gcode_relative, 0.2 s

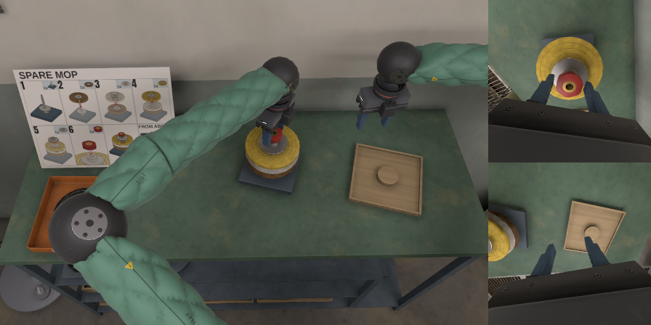R 669 -191 207, 0 0 -100, -20 -98 0, 56. L 752 49 172, 0 1 -100, 59 -81 -1, 57. Camera 196 329 1007, 50 -18 -85, -35 -94 -1

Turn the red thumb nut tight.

T2 G91 G1 X0.3 Y0.1 Z0.3 A-0.1 B-0.4 C23.0 S57.4
